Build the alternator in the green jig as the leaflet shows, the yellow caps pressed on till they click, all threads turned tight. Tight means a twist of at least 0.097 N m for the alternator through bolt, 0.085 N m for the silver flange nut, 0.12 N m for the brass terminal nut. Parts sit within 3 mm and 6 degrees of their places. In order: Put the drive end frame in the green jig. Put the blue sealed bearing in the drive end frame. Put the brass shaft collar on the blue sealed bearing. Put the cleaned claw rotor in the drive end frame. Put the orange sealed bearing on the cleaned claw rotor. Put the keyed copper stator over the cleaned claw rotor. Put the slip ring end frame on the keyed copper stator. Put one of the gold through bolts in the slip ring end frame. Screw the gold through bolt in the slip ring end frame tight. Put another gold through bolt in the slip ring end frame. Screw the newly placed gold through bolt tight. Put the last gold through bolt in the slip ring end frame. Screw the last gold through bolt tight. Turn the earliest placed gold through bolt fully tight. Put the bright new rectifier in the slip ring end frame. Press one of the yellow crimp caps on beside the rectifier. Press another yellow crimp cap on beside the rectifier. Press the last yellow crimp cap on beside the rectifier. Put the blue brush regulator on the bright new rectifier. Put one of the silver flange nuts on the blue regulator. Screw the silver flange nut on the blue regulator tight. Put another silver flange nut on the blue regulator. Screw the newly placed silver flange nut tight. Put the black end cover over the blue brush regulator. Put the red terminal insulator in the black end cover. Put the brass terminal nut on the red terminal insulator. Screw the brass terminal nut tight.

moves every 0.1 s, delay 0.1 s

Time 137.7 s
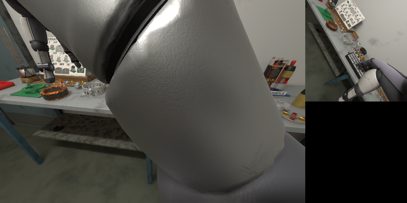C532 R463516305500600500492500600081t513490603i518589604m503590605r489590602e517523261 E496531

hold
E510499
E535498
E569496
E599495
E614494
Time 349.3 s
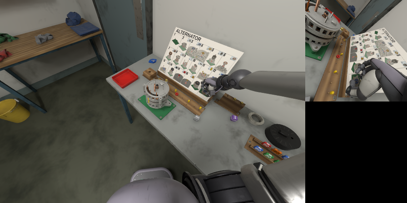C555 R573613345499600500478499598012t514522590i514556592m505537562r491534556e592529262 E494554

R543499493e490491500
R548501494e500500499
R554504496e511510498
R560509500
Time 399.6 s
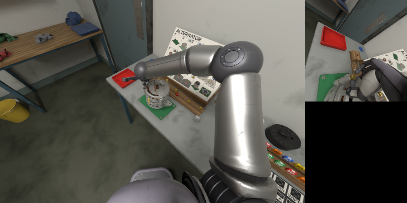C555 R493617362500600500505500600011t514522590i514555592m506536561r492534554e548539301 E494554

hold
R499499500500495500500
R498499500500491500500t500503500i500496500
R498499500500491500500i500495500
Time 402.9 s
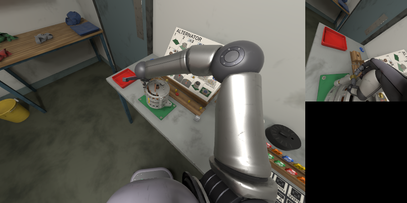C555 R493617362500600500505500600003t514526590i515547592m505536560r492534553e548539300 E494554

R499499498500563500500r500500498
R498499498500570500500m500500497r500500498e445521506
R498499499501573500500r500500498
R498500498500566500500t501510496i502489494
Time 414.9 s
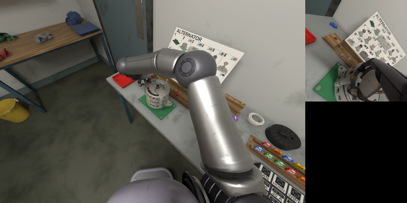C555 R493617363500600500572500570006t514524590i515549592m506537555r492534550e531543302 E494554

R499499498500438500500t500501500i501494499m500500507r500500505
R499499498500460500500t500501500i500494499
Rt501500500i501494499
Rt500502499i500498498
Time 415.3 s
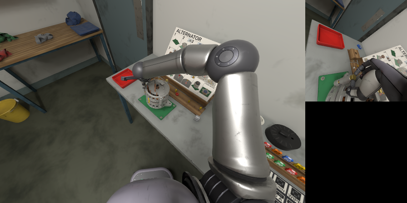C555 R493617362500600501509499600007t514523591i515548592m506536560r492533554e546538300 E494554

Rt501507498i502493496m500500499r500500499
Rt501512495i502489493m500500497r500500497
Rt501512495i502488492
Rt501512495i501487492m500500497
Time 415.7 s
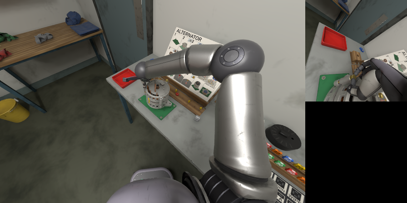C555 R493617362500600500504500600004t515525590i517547592m506536561r492534554e548538300 E494554

R499499498500512500500m500500497r500500498e492502502
R499499498500534500500r500500498
R499500498500555500500m500500497r500500498
R499500499501567500500i502486491r500500498e447516505
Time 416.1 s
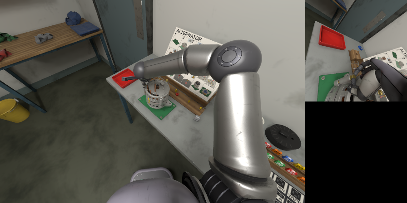C555 R493617362500600500516500599003t514526590i517547592m506537557r492534551e545538301 E494554

R499500499501572500500
R499500499501573500500t502512494m500500498r500501498
R499500499500549500500t502506497i502493496m500500499r500500499
R499500500500506500500t501500500i501500500m500500501r500500501e496504501
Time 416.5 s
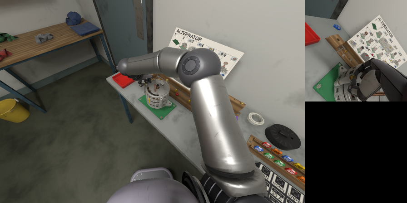C555 R493617362500600500580500561003t513526590i515547593m506537555r492534549e528545303 E494554

R499500501500464500500t501498500i501501500
R500499501500439500500t501497500i500503500m500500501e545471495
R500499500500429500500t500495500i500504499
R500499498500427500500t500495500i499507499m500500502r500500502e559482495
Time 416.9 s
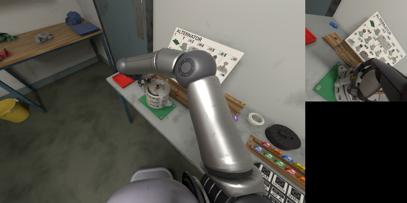C555 R493617363500600500572500570006t514524590i516548593m506536556r492534550e531543302 E494554

R500499498500438500500m500500504r500500503
R499499498500460500500t500499500m500500505r500500504
Rt500503500i499501500m500500504r500500503
R498499499t500504500m500500503r500500502
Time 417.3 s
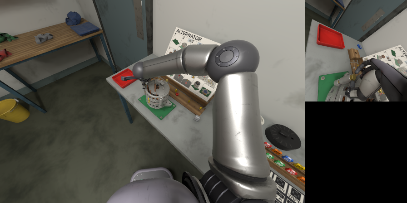C555 R493617362500600500509500600013t514520590i515555592m506536559r492534553e546538301 E494554

hold
Rr500500501
R500499499500500500500
R499499499500495500500
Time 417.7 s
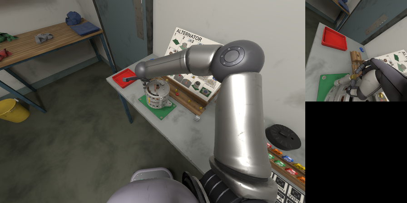C555 R493617362500600500504500600010t514523590i515555592m506536562r492534555e548538300 E494554

R499499499500491500500t500503500i500496500
R499499499500491500500t500504500i500495500
Ri500495500
Rt501501500i501495500
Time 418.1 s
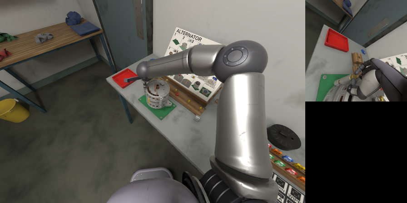C555 R493617362500600500496500600005t514526590i515552592m506536562r492534555e549538300 E494554

R499500499t500497500i501495500
Rt500497500
Rt500504498i500496497r500500499
Rt501510496i501492494m500500498r500500498
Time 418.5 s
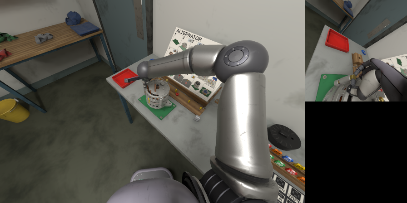C555 R493617362500600500495500600005t514524591i516548593m506536562r492534555e550538300 E494554

R499499498501504500500t501513494i502489492m500500497
R499499498500524500500r500500498
R499499499500548500500t502512494i503487492m500500497r500500498e462503503
R499499499500567500500m500500497r500500498
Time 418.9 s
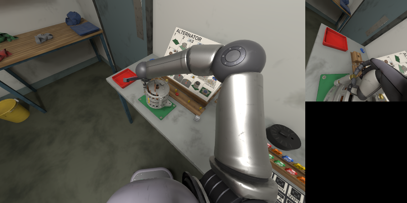C555 R493617362500600500507500600003t514527590i517548592m506536559r492534553e548538300 E494554

R498499499501576500500r500500498
R499499499501579500500t502513494m500500497r500500498e441531507
R498499498501572500500t502510496i502491495m500500498
R498499499500533500500t501503498i501497498m500500501r500500501
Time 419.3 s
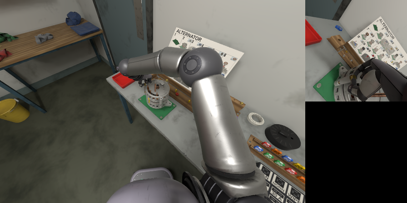C555 R493617362500600500578500563003t513526590i515547592m506536556r492534551e531543302 E494554

R498499500500487499500t501499500i500501500e508493498
R499499500500450499500t501497500i499502500
R500499500500433499500t501495501i499503500e550471494
R500499499500428500500t500495500i499504499
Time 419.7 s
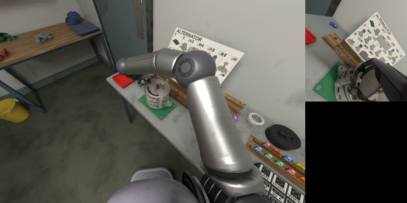C555 R493617362500600500572499570006t514525590i515549592m506536557r492534552e529544302 E494554

R500499498500431500500t500497500
R499499498500450500500t500499500i500503500e543494497
R499499498500472500500t501503500i500503500m500500503r500500502
Rm500500504r500500503
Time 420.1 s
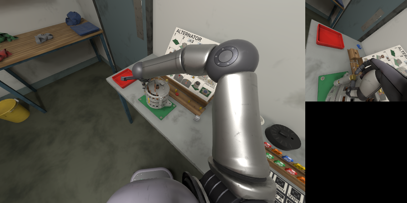C555 R493617362500600501510499599011t514521590i515553592m506536557r492534552e545538300 E494554

hold
Rt500501500m500500503r500500502
hold
R499499499500497500500
R499499499500491500500
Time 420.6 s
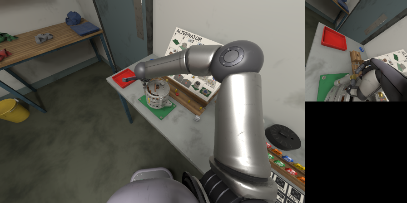C555 R493617362500600500505500600009t514524590i515555591m506536562r492534555e548538301 E494554

R498500499500489500500t500505500i500495500
hold
Ri500495500
Rt500497500i500495500
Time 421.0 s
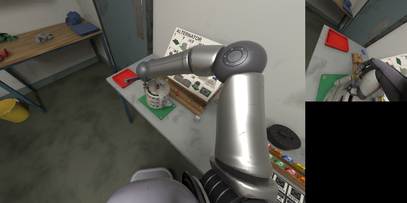C555 R493617362500600500496500600005t514526590i515552592m506536562r492534555e550539301 E494554

Rt500497500i500495500
Rt501504498i501494497
Rt503520489i504483487m500500498r500500498
Rt505530478i507476475m500500497
